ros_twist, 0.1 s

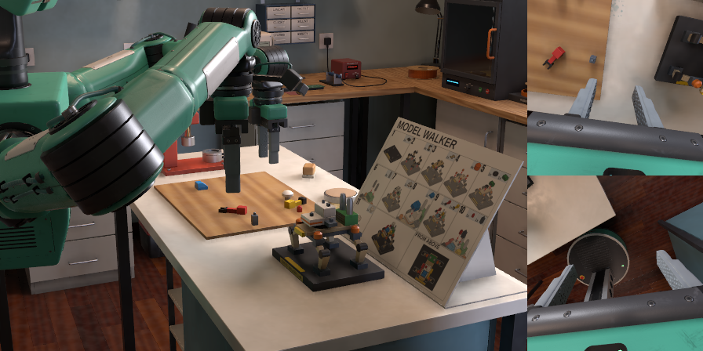R 397 -298 1110, 0 0 -100, -14 -99 0, 110. L 572 226 991, 0 0 -100, 18 -98 0, 50. Base. Camera 215 -1369 1425, 20 94 -28, 98 -21 -1

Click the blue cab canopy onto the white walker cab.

right_twist: {linear: {x: 0.000, y: 0.000, z: 0.000}, angular: {x: 0.00, y: 0.00, z: 0.00}}
right_gripper: {position: 0.110}
left_twist: {linear: {x: -0.065, y: 0.229, z: -0.013}, angular: {x: 0.00, y: 0.00, z: 0.00}}
left_gripper: {position: 0.050}
cmd_vel: {linear: {x: 0.000, y: 0.000}, angular: {z: 0.00}}
